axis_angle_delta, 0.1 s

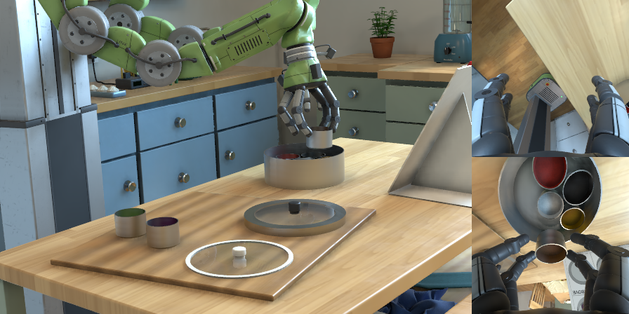R 585 58 122, 23 -13 -96, 47 88 -1, 60, tips 18 -38 139, 18 38 139, -18 34 148, -18 -32 148. L 432 361 127, 0 0 -100, 69 -73 0, 126, tips 18 74 147, 18 -74 147, -18 -74 147, -18 74 147. Base. Camera 1224 -1503 446, -46 86 -22, 89 46 -5

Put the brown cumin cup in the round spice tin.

right position: 0.0 0.0 -0.6; rotation: 0.33 -0.93 0.15 0.4; gripper: 6.0; index: 0.0 0.0 0.0; middle: 0.0 -0.9 -0.1; ring: 0.0 0.9 -0.1
left position: 0.0 0.0 0.0
base: 0.0 0.0 0.0
